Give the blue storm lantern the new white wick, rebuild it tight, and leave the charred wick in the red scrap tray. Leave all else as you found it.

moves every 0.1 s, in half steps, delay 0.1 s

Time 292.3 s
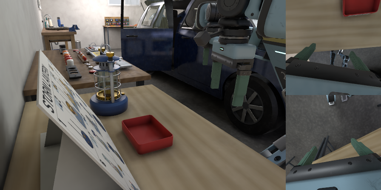C521 R570553462500600500509500400110e579512537 L550549368500600499490501600110e600507312

hold
R500494500e494514497 L500494500e496514499
R500480500e486530490 L500478500e488522502
R500464500e484530484 L500462500e486516504
R502452500e487516482 L500450500500500502500e489504508
R502446500e489508477 L500446500e489500512
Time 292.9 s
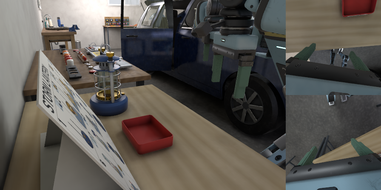C521 R570547462500600500509500400110e577516535 L550543368500600499490501600110e598510313

R500450500e491504479 L500452500e490494514
R500460498e495500480 L500460502e492492513
R500476500e501490492 L500476500500500498500e495494511
L500492500e497502506
R500502500 L500504500e497510505
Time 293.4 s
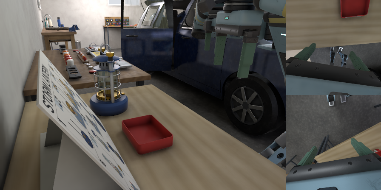C521 R570537462500600500509500400110e575516530 L550533368500600500490500600110e596509315

hold
hold
hold
L509498493e512488486
L520498483e524478472
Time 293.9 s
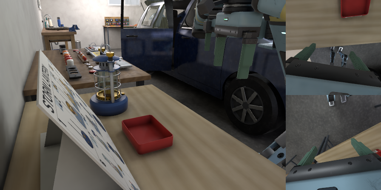C521 R570537462500600500509500400110e576516530 L550533368500600499490501600110e596510316

L536498469e539470458
L549500459e551470448
L543498464e547474457
Re500496502 L529498476e535478473
L513502490e516488488
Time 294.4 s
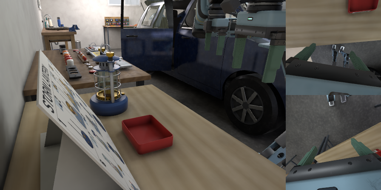C521 R570537462500600500509500400110e576515530 L560533360500600499490501600110e606503306

Re497510496
hold
L500500500
hold
R500500500500502500500
R496498501500508498500 L500500500
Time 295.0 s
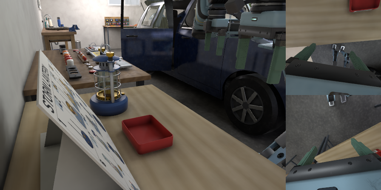C521 R570537462500600500509500400110e575516530 L561533359500600499490501600110e608502304

R492498499502516498500e500488500
R488498498504524497500e500480502
R484496498503532495500e500478500
R479494497503540495500e497480494
R475494497503548495500e497480494
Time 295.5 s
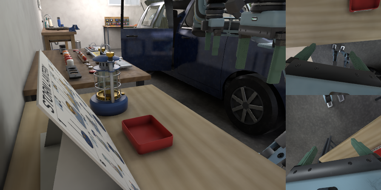C521 R568537462503600502492502400110e575513530 L561533359500600499490501600110e608501304

R471494498506556497500e499470496
R468492500506564497500e501462496
R464490503506570497500e501466496
R458490506508574499500e501466496
R455486508508578501500e503458495 Le502500500
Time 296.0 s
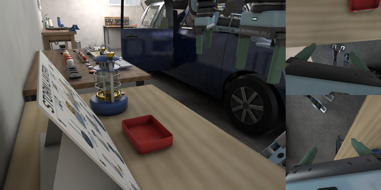C521 R560535461508600504441508419110e575505529 L561533359500600499490501600110e608502304

R453484511508582501500e505458495
R452482515506584503500e508460499
R448480519507586505500e510456499
R447478524507586505500e510458497
R449476525507586505500e512458496
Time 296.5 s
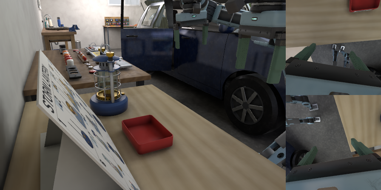C521 R547530465510599504402511483110e577494528 L561533359500600499490501600110e608501304

R449474527505584507500e512460496
R452472531503580508500e512464498
R454470533503574508500e512468498
R460470532503568510500e512470498
R464472529501562510500e512472500
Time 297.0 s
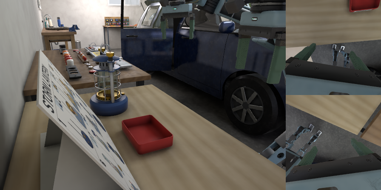C521 R534523472507600502417505556110e580484527 L561533359500600499490501600110e608501304

R470474528499554508500e512476502
R473476526499546506500e510478499
R479482521501536504500e508484497
R486486514501526504500e506488499
R491492509501516504500
